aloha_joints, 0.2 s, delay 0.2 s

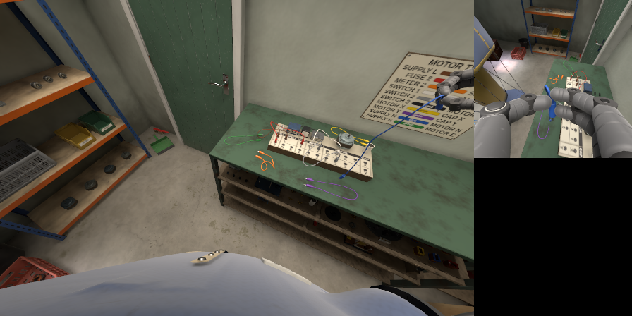R joints 144 79 -127 102 -73 55 132, 633 -474 500, 6 77 -64, 100 -9 -1, 1, tips 0 -14 159, 15 5 160, -15 14 161. Torso joints 782. Base. Camera 128 5 751, 61 12 -79, 19 -98 -1
[2.521, 1.387, -2.224, 1.784, -1.271, 0.967, 2.308, 0.01, 0.000, -0.014, 0.159, 0.015, 0.005, 0.160, -0.015, 0.014, 0.161, 0.782, 0.000, 0.000, 0.000]

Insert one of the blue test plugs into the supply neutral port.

[2.521, 1.386, -2.224, 1.784, -1.271, 0.967, 2.309, 0.00, 0.000, -0.008, 0.155, 0.015, 0.001, 0.157, -0.015, 0.008, 0.158, 0.782, 0.000, 0.000, 0.000]
